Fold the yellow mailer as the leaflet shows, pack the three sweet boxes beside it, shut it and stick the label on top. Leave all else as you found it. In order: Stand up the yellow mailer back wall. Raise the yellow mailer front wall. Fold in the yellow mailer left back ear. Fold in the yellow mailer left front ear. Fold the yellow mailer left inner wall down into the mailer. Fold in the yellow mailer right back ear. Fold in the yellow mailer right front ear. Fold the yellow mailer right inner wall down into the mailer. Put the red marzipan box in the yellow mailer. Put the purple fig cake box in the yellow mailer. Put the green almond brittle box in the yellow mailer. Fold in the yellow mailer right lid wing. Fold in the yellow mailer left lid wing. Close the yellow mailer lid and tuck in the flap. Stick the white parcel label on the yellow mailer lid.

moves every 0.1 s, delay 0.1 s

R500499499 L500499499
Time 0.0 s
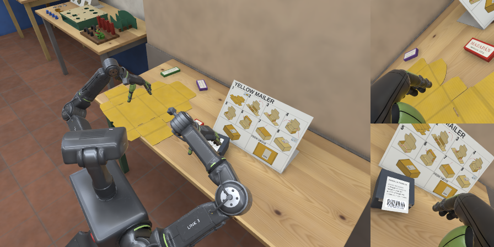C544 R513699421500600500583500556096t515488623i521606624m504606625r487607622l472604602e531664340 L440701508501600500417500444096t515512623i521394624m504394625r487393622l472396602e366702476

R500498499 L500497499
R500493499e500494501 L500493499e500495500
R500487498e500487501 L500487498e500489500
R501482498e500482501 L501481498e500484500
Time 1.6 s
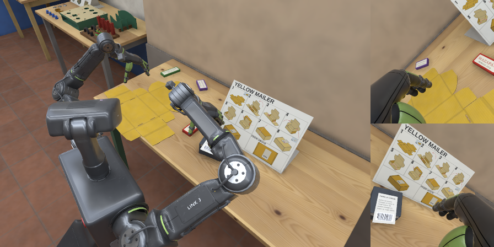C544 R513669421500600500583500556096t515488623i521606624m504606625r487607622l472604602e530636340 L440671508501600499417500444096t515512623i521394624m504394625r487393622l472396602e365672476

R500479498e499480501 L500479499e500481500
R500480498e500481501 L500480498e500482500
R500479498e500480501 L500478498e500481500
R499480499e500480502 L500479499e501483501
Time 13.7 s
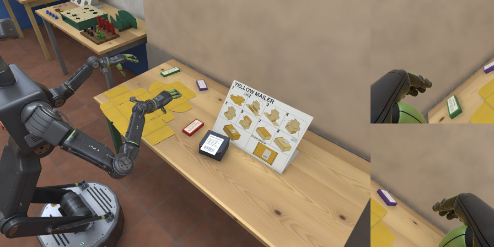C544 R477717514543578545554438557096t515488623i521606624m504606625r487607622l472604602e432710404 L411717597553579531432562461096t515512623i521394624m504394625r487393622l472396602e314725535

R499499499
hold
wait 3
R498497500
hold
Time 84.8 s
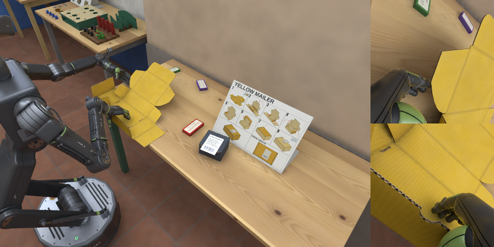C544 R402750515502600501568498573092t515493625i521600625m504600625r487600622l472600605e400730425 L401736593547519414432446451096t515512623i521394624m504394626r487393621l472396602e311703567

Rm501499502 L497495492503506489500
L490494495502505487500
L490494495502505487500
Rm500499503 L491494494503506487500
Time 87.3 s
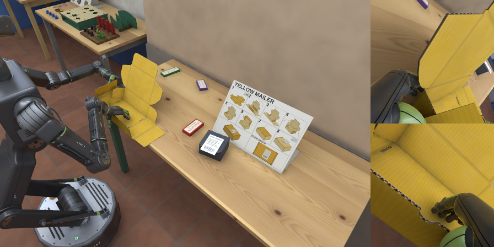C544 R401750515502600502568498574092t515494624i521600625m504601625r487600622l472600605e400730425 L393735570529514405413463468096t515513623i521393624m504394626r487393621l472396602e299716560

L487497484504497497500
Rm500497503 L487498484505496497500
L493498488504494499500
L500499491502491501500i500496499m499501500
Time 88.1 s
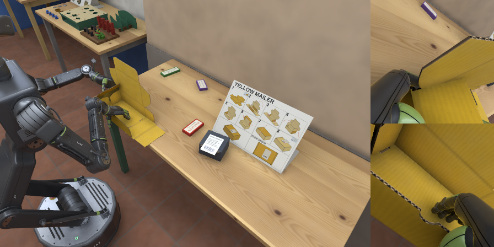C544 R401750515502600502568497574092t515494624i521600625m504600625r487600622l472600605e400730425 L389734562546522414420467449096t515512623i521395625m504393625r487391621l472394601e282721555

L504501494502491501500r500503501l499502501
Rm499498502 L504501494503491500500r500503501l499502501
L503502493505492498500i500497499l499502501
L503503493506493496500r500502501
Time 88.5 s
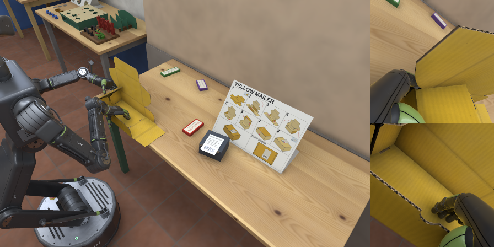C544 R401750515502600502568497574092t515494624i521600625m504600625r487600622l472600605e400730425 L390734561557526422428470437096t515513622i521396625m504394625r488393622l472396602e276721554

L503503494507494496500t499498500l500499500
L503503494506495495500i501499500
L503503496500497491500t498498500r500499500
L503503499494499487500t497497500i501501501
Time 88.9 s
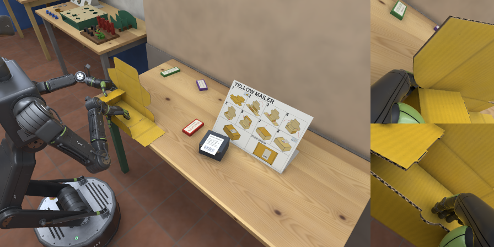C544 R401750515502600502568497574092t515494624i521600625m504600625r487600622l472600605e400730425 L391735560565529430433480429096t517512623i521392623m504394625r488395622l471395602e273724550

Rt500500499 L503504502491499486500t497497501i501502501r500498499
Rm500498502 L503504504491499486500t497496501i500503501
L502504504497499489500t497496501
L502504503502499492500t496496501
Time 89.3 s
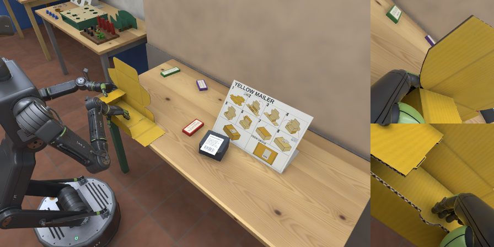C544 R401750514502600502568497574092t515494624i521600625m504601625r487600622l472600605e400730425 L391736560570505429430486430096t517512623i522394624m504394625r488393622l472395602e277731539

L502504502503499496500t495496500
Rt500500501 L502503501
Lt492496500
Rm499497502 Lt492496500i499501500
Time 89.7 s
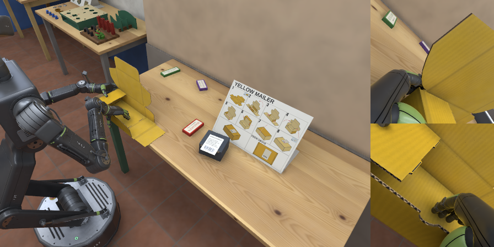C544 R401750514502600502568498574092t515493624i521600625m504601625r487600622l472600605e400730425 L391736560571504430430491429096t519511623i521394624m504394625r488393621l472395602e278732537

Lt491496501
Lt491496501
Lt490496500
Rm499496502 Lt490497500
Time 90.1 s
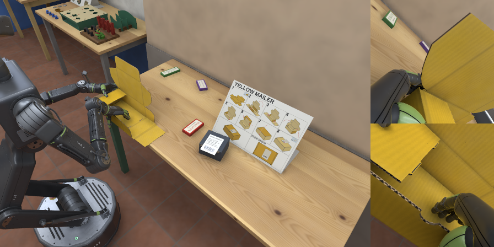C544 R401750514502600502568497574092t515493624i521600625m504601625r487600622l472600605e400730425 L391736560571504430430491429096t518510623i520395624m504394625r488393621l472395602e277732537

Li501500500
Lt490497500
Li501501500
Li500502501
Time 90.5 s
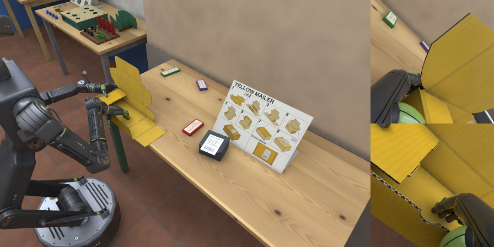C544 R401750514502600502568497574092t515493624i521600625m504601625r487600622l472600605e400730425 L391736560571504430431491429096t517510623i521395624m504394625r488393621l472395602e277732537

Li500504501
Rt500501500m500495502 Li500505502
Lt490496500i500505502
Lt490496499i500505501
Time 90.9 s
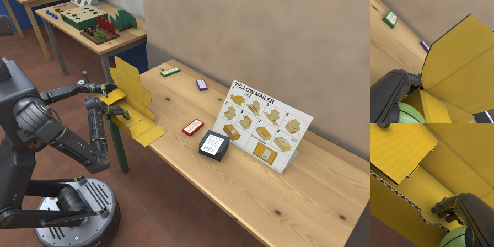C544 R401750514502600502568497574092t515494624i521600625m504601625r487600622l472600605e400730425 L391736560571504430431491429096t516511623i521398625m504394625r488393621l472395602e277732537

hold
Rt499500500 Lt490496499
Rm499495502 Lt491496500
Lt495497500i500495499
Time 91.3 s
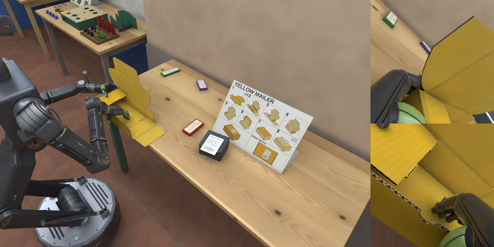C544 R401750514502600502568497574091t515494624i521600625m504601625r487600622l472600605e400730425 L391736560571504430431491429096t515510623i521403626m504394625r488393621l472395602e277732537

Li500492499
Lt500498500
Lt497498500i500496499
Rt501500500m499495502 Lt497498500
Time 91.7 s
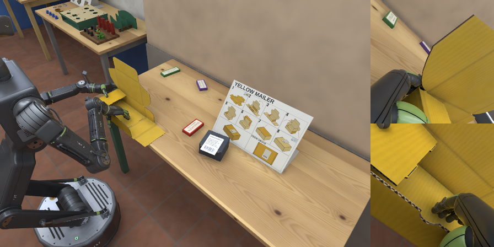C544 R401750515502600502568497574092t514494624i521600625m504601625r487600622l472600605e400730425 L391736560571504430431491429096t517510623i521396625m504394625r488393621l472395602e277732537

Lt495497500
R500504497m499495502
R499490496t500499500
R499474497499499505500t500498500i500501500r500501500
